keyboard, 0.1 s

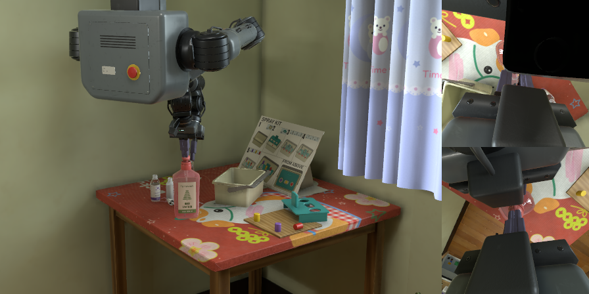R -129 563 2172, 4 96 26, 99 0 -17, 0. L -120 592 2218, -8 91 -40, -98 1 20, 17. Base. Camera 815, 0 24 97, 100 0 0

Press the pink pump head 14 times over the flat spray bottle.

R> r11 z5 L> x17
